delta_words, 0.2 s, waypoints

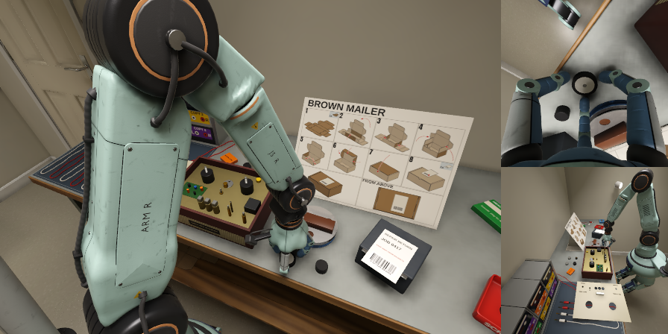R 44 616 354, -1 100 -1, 26 1 97, 51, tips 0 -33 147, 29 17 147, -29 17 146. Base. Camera 1454, -6 65 76, 100 8 0

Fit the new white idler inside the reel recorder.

R down 4 tipaway 0 open 1i501500500m500500500 B500500500
